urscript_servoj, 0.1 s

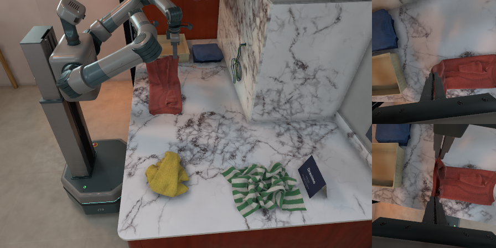R joints 118 12 -84 116 108 -82 107, 430 76 190, 15 17 -97, 0 -99 -17, 3. L joints 124 17 -107 92 119 -94 -112, 577 79 190, 0 17 -99, 0 -99 -17, 4. Torso joints 598. Base. Camera 534 -1387 959, 5 75 -66, 100 -7 -1
servoj([2.0563, 0.2167, -1.4582, 2.0286, 1.8924, -1.4281, 1.8644]) # right
rq_move(249) # right
servoj([2.1706, 0.3020, -1.8626, 1.6044, 2.0736, -1.6353, -1.9521]) # left
rq_move(247) # left
set_torso([0.598])
set_base([0.000, 0.000, 0.0000])

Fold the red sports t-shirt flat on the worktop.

servoj([2.0549, 0.2291, -1.4557, 2.0386, 1.8921, -1.4258, 1.8635]) # right
rq_move(255) # right
servoj([2.1706, 0.2909, -1.8629, 1.5971, 2.0750, -1.6382, -1.9495]) # left
rq_move(255) # left
set_base([0.000, -0.015, -0.0002])
